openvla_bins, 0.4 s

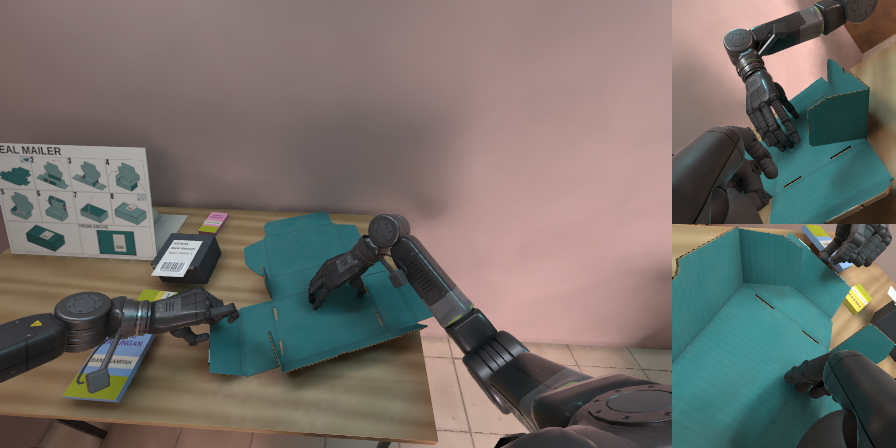R 7 181 685, -3 73 68, -97 15 -21, 96, tips 15 -8 123, 21 106 124, 4 105 125, -13 107 122, -28 104 102. L -233 215 582, 39 55 74, -84 54 4, 32, tips 16 -14 107, 16 -78 107, 6 -44 75, -10 -40 66, -21 -39 60. Base. Camera 613, 1 -74 -68

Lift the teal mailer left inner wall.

128 128 128 128 128 128 255 129 128 128 128 128 128 127 130 127 128 128 128 128 128 128 128 128 128 128 128 128 81 128 128 128 128 128 128 128 128 128 128 128 128 128 128 128 128 128 128
